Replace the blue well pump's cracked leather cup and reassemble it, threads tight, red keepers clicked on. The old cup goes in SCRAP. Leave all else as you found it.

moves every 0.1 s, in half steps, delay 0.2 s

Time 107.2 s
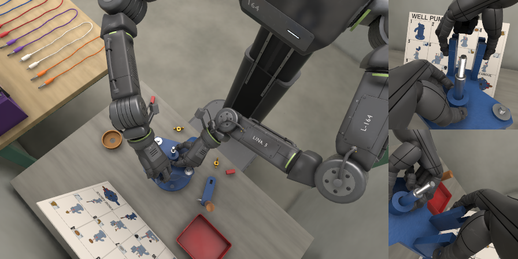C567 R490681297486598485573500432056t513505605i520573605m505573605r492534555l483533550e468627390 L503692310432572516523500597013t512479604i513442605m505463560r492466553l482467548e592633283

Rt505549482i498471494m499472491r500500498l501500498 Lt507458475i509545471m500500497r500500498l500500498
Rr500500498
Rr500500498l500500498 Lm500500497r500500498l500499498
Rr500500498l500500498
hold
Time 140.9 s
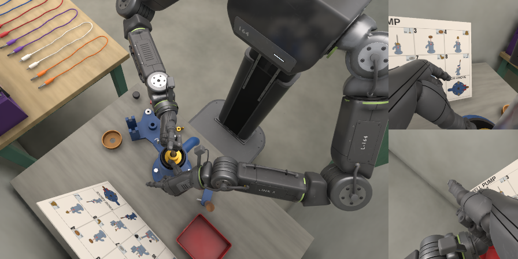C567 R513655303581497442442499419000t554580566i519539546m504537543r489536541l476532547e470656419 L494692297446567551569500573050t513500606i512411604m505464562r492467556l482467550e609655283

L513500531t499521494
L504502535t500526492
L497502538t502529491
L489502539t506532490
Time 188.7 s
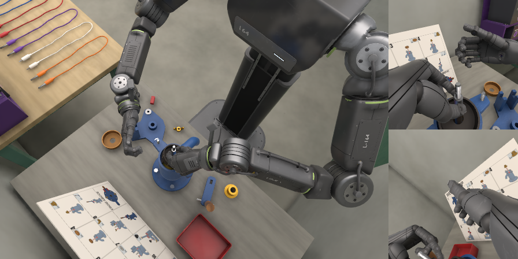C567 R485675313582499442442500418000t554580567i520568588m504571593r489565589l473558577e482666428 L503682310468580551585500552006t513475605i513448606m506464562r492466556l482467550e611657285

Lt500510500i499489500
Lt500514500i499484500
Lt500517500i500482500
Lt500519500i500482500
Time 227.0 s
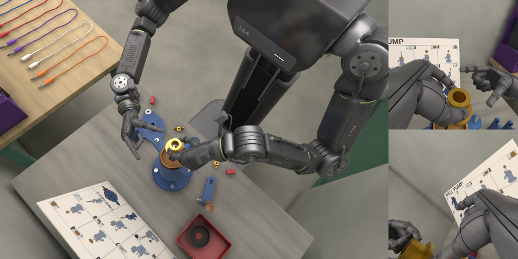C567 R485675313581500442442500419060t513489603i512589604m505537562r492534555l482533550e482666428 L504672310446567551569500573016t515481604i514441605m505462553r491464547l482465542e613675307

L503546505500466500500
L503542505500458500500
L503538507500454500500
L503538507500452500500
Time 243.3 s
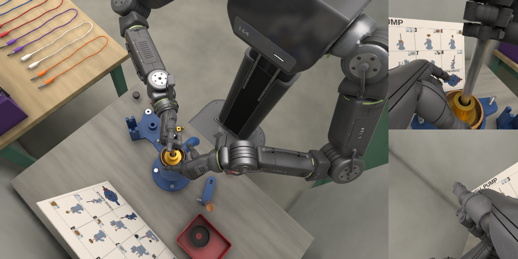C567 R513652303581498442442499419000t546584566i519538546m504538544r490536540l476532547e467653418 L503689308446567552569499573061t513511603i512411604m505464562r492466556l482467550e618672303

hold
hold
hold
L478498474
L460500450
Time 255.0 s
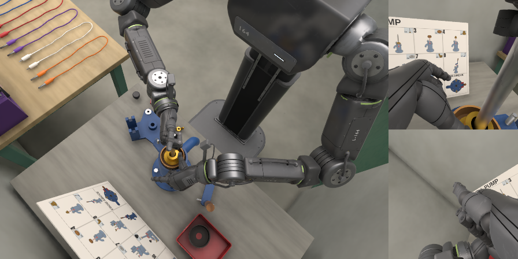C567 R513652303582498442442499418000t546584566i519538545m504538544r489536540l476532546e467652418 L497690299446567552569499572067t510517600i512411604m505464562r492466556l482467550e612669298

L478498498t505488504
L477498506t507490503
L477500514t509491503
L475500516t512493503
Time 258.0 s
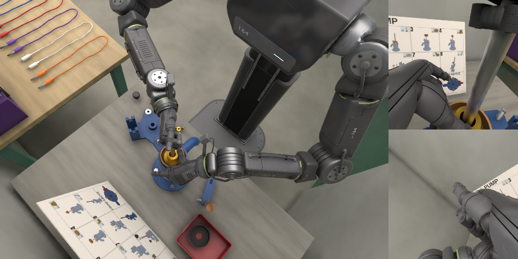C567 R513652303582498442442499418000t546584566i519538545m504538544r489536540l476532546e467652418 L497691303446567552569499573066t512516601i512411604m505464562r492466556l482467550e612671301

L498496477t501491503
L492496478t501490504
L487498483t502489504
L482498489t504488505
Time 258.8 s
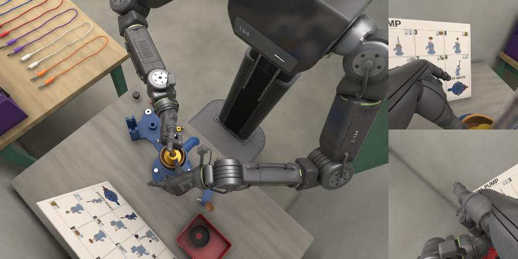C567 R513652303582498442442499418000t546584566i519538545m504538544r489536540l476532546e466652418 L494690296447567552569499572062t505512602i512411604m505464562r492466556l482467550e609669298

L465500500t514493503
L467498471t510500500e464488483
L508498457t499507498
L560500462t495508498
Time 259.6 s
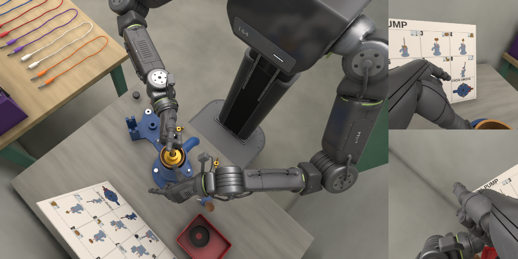C567 R513652303582498442442499418000t546584566i519538545m504538544r489536540l476532546e466652418 L500690294446567551569500573060t513510603i512411604m505464562r492466556l482467550e615668296

L472498564
L455498514
L467500480
L487498473
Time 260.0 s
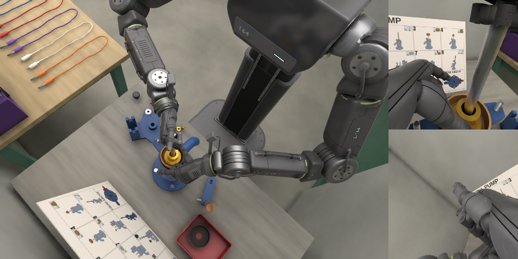C567 R513652303582498442442499418000t546584566i519538545m504538544r490536540l476532546e466652417 L499690305446567551569499573060t513510603i512411604m505464562r492466556l482467550e614672303

L500498476
L502496476t499493503
L498498477t500491503
L492498478t500489504
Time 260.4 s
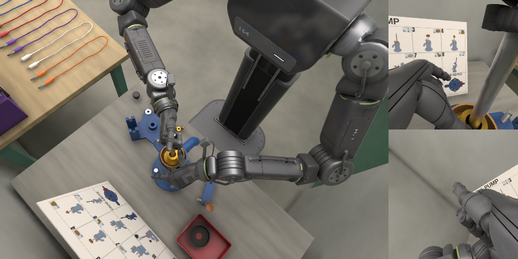C567 R513652303582498442442498418000t546584566i519538545m504538544r490536540l476532546e466652417 L497691301446567552569499573067t512517601i512411604m505464562r492466556l482467550e612671300

L487498483t502488504
L482498487t502486505
L478498496t505487505
L477498504t508486505
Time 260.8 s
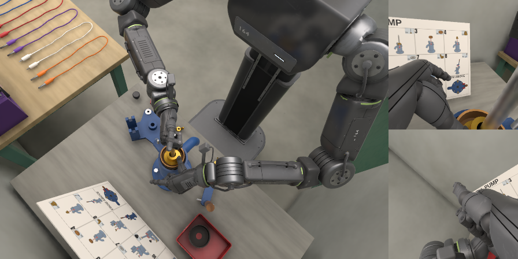C567 R513652303582498442442498418000t546584566i519538545m504538544r490536540l476532546e466652418 L496691297447567552569499572065t507515601i512411604m505464562r492466556l482467550e610669298

L475498512t510487505
L475498514t513486505
L465498493t516484506
L460498472t520482507
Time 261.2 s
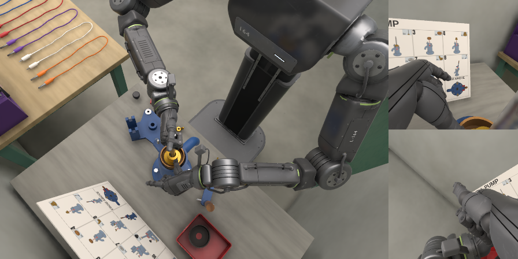C567 R513652303582499442442499418000t546584566i519538545m504538544r490536540l476532546e466652418 L493690297447567552570499572065t501515599i512411604m505464562r492466556l482467550e607669298

L499498463500496502500t523481508
L552500469t507498501e552484481
L593498505t495509498e591490494
L598496540t491511497
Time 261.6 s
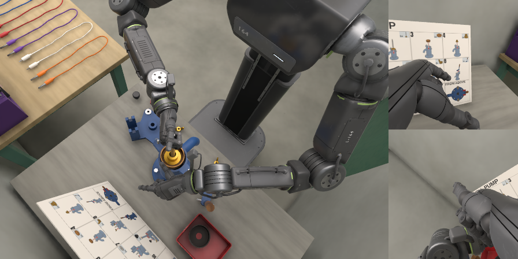C567 R512652303582498442442499418000t546584566i519538545m504538544r490536540l476532546e466652417 L491691292447567552569499572048t522499606i512411604m505464562r492466556l482467550e606668296

L569496547t493509497
L537498533
Lt499502499
hold
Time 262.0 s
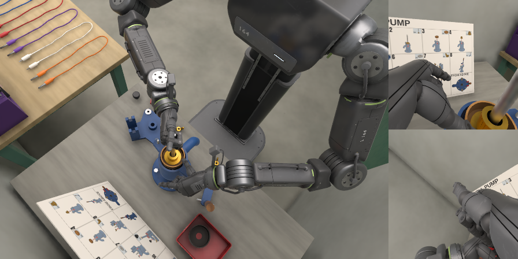C567 R513652303582498442442499418000t546584566i519538545m504538544r490536540l476532546e466652418 L504690297446567551569500573060t513510603i512411604m505464562r492466556l482467550e619668298

hold
hold
L490498543
L477498571
L461498556
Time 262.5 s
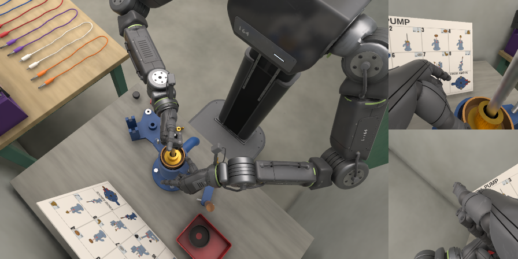C567 R513652303582498442442499418000t546584566i519538545m504538544r490536540l476532546e466652418 L504691298446567551569500573060t512510603i512411604m505464562r492466556l482467550e619668299

L453498512
L465498479
L485498473
L499496473
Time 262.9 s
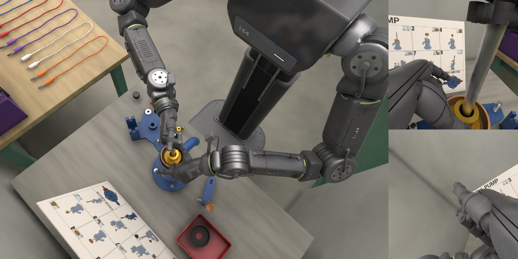C567 R513652303582498442442499418000t546584566i519538545m504538544r490536540l476532546e466652418 L498691305446567552569500572061t512511603i512411604m505464562r492466556l482467550e612672302

L501496474t500494502
L496498477t501493503
L492498478t502492503
L487498481t502489504
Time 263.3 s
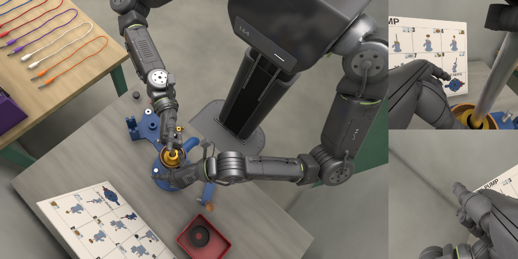C567 R513652303582498442442498418000t546584566i519538545m504538544r490536540l476532546e466652418 L497691301446567552569500572066t511516601i512411604m505464562r492466556l482467550e612670300

L482498489t504488505
L478498496t505486505
L477498504t508486505
L478496510t510487505
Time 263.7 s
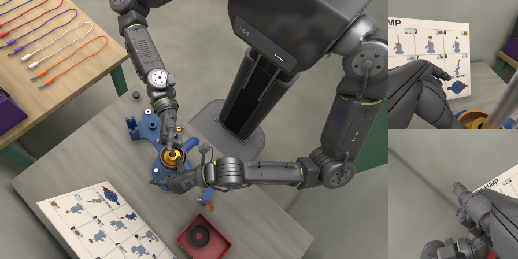C567 R513652303582498442442498418000t546584566i519538545m504538544r490536540l476532546e466652418 L495691297447567552569499572064t507515601i512411604m505464562r492466556l482467550e610669298

L475498514t513488505
L464498495t517487505
L462500473t520486506
L499500463t524484507
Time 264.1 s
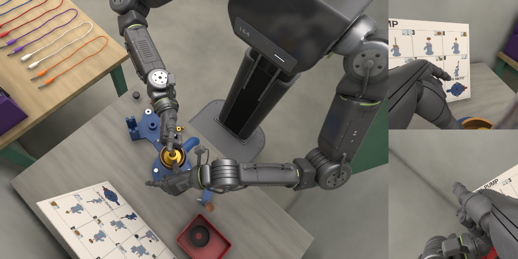C567 R513652303582499442442499418000t546584566i519538545m504538544r490536540l476532546e466652418 L493690297447567552570499571064t501514600i512411604m505464562r492466556l482467550e606669297

L548500470
L591498505t498504499
L595496548t491509498
L557496588t490510497
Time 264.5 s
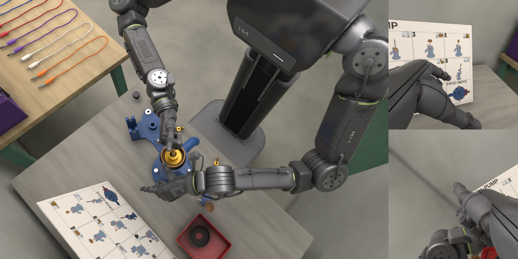C567 R512652303582498442442499418000t546584566i519538545m504538544r490536540l476532546e466652418 L493691292447567552569500572050t523500606i512411604m505464562r492466556l482467550e611668296

L514498602e509532548
L472498564
L455500514
L465500479
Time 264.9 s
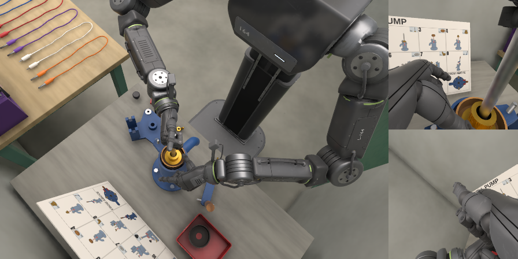C567 R513652303582498442442499418000t546584566i519538545m504538544r490536540l476532546e466652418 L502691304446567551569500573060t513510603i512411604m505464562r492466556l482467550e616672303

L487498473
L501496474t500494502
L500496476t501491503
L496498477t502490504
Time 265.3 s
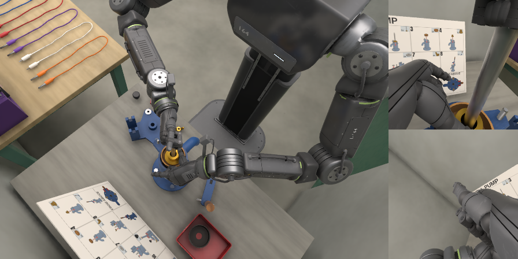C567 R513652303582498442442499418000t546584566i519538545m504538544r490536540l476532546e466652418 L497691302446567552569499572067t512518600i512411604m505464562r492466556l482467550e612671301

L492498478t502489504
L485498481t503487505
L480498486t504485505
L478498496t506484506
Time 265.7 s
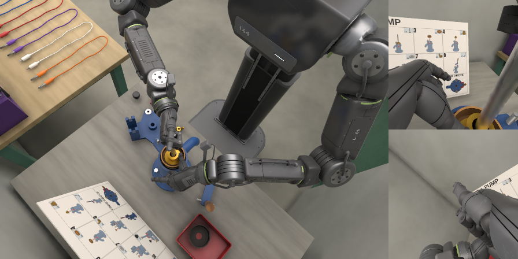C567 R513652303582498442442499418000t546584566i519538545m504538544r490536540l476532546e466652417 L497691299446567552569499572067t509517600i512411604m505464562r492466556l482467550e611670298

L477498504t508485505
L477496512t510488505
L475498514t513488505
L464498495t516487505
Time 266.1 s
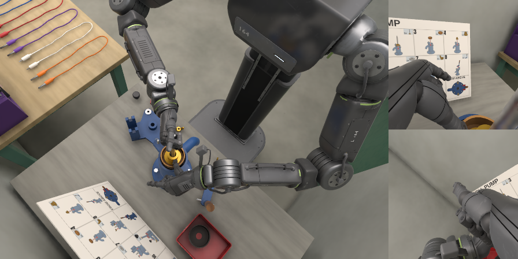C567 R513652303582499442442499418000t546584566i519538545m504538544r490535540l476532546e466652418 L494691297447567552570500572061t504511601i512411604m505464562r492466556l482467550e608669298

L462500475t520485506
L498500465t523484506
L552498469t507498501
L593498503t495509498
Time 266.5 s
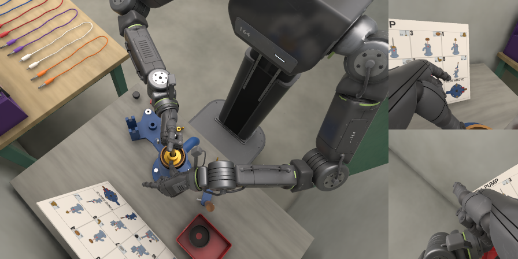C567 R513652303582498442442499418000t546584566i519538545m504538544r490536540l476532546e466652418 L489691295447567552570499571052t517502606i512411604m505464562r492466556l482467550e604668296

L598496544t491511497
L564496571
L528494582
L499492581
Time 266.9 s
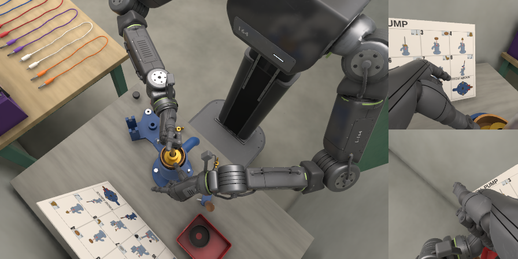C567 R513652303582498442442499418000t546584566i519538545m504538544r490536540l476532546e466652418 L501691296446567551569500573058t515508604i512411604m505464562r492466556l482467550e617669299

L490490575
L492492553
L497496530
hold
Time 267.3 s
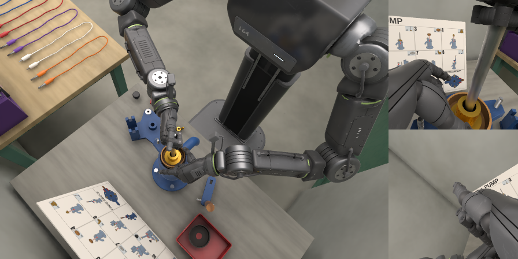C567 R513652303582498442442499418000t546584566i519538545m504538544r490536540l476532546e466652417 L502690308446567551569500573060t513510603i512411604m505464562r492466556l482467550e617673305

L501498506
hold
hold
hold
hold
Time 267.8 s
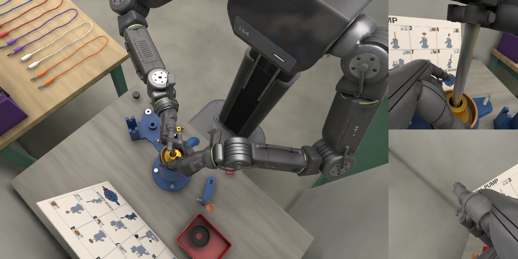C567 R513652303581498442442499419000t546584566i519538545m504538544r490536540l476532546e466652418 L502690310446567552569500572060t513510603i512411604m505464562r492466556l482467550e616674306

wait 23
R501500504 L508496499e506494491
R501504504 L517492497e515490486
R501510504 L534484492
R501518504 L549478489
R501526504 L562472483
R501534504 L567470480
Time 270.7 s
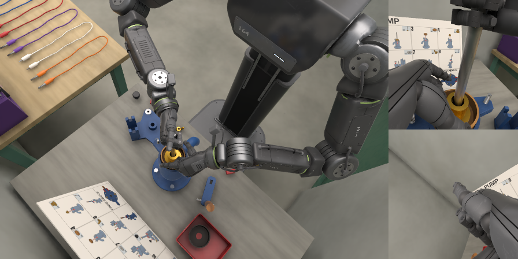C567 R513652303582499442442498418000t546584566i519538546m504538544r490536540l477532546e467652417 L505688309446567551569500573060t513510603i512411604m505464562r492466556l482467550e621672304

R499542504 L567470480
R499544504 L562470483
R499550506 L549476487
R501554506 L536482492
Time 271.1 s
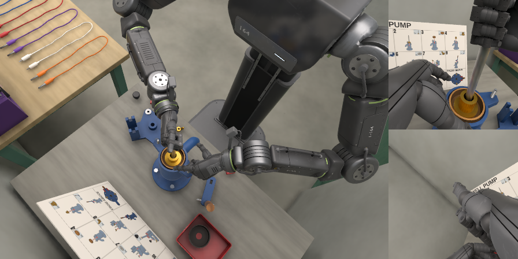C567 R513656303582500442442498418000t546584566i519538546m504538544r490536540l477532546e470656418 L516684306446567551569500573060t513510603i512411604m505464562r492466556l482467550e631666301

R501558506 L521490496
R499560504
R499560504
R499560506
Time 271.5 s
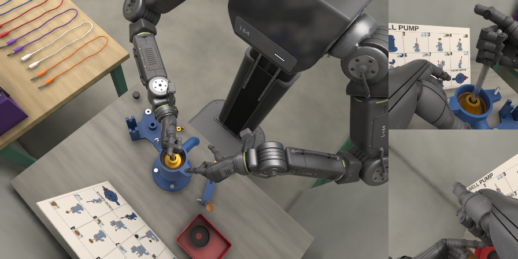C567 R513663303582500443443498418000t546584566i519538546m504538544r490536540l477532546e477664420 L521681304446567551569500573060t513510603i512411604m505464562r492466556l482467550e636662299

R501556506 L500498502
R501554506e544530506
R501548504e536524503
R501544504e530520502
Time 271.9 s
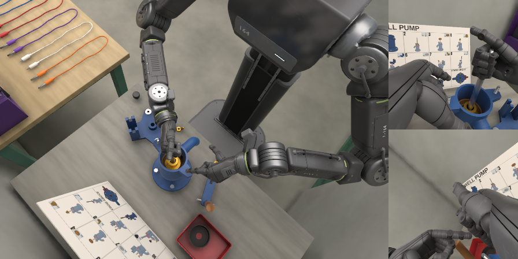C567 R513671303582500443443498418000t546584566i519538546m504538544r490536540l477532546e486670421 L522681304446567552569500572060t513510603i512411604m505464562r492466556l482467550e636662299

R501538506e526516503
R501532506e522512502
R501526506e516508501
R499524504t501499500e512506500
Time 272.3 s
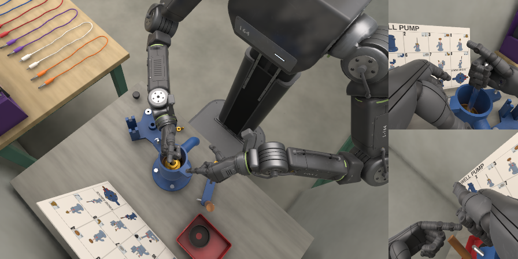C567 R513677303582500442442498418000t546584566i519538546m504538544r490536540l477532546e490673421 L521681304446567552569500572060t513510603i512411604m505464562r492466556l482467550e636662299

R500518502t503498501e508504501
R498510502t505498501e502502502
R498504502t507497501e499500504
R500500502e497500504
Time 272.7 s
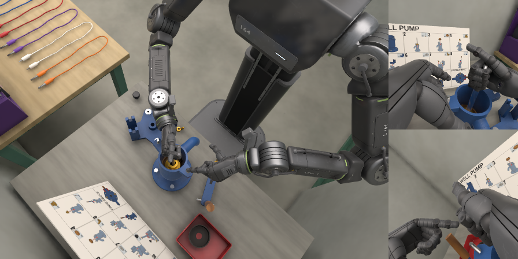C567 R513678303582502442442497418000t548583566i519538545m505537544r490536540l477532546e490673421 L522681305446567551569500572060t513510603i512411604m505464562r492466556l482467550e636662299

R500500502e500500502
R499500504e500500502
Rt497501500e500498502
Rt495502499
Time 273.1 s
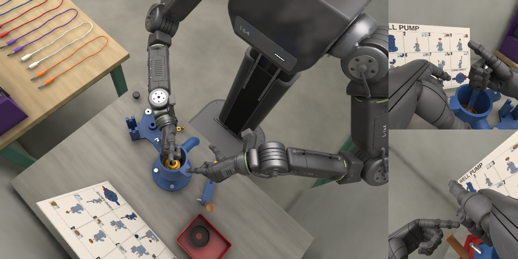C567 R513677303581500442442498419000t554580567i519538545m505537544r490536540l477532546e490673421 L521681304446567552569500572060t513510603i512411604m505464562r492466556l482467550e636662299

Rt495503499
Rt495502499
R501504504i500503498m500503496r500501498
Rt499500500i500500504m500499505r500498506l500501505
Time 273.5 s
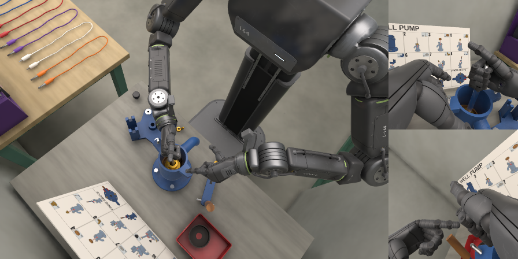C567 R513677303582500442442498418000t549583566i519538545m504537544r490536540l477532546e490673422 L521681304446567552569500572060t513510603i512411604m505464562r492466556l482467550e636662299

Rt502499500i499503523m500501526r501500525l499509520
Rt506498501i500522541m499521546r500518544l497521528
Ri500529538m499538545r499535542l497523523
Rt505498501i501525521m500535527r498531525
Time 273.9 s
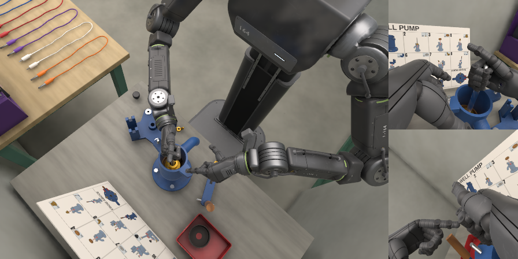C567 R513678304581500442442499419000t548583566i518536557m505534557r490532554l477534558e490673422 L521681304446567551569500572060t513510603i512411604m505464562r492466556l482467550e636662299

Rm500518507r499517507l499507503
Rt502499501i500507501m500505501r500506501l499505501
Rm500501500l499503501
hold
